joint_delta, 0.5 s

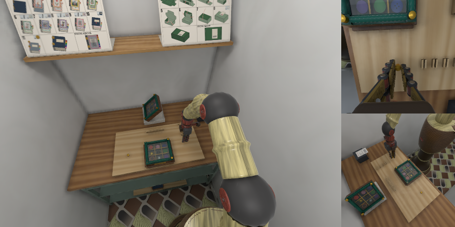R joints -15 32 29 84 0 35 -93, 621 161 95, 0 0 -100, 95 30 0, 13. Torso joints 338. Base. Camera 58 201 989, 67 8 -74, 12 -99 0

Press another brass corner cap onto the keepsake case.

R391513482470501538608487 B500500500
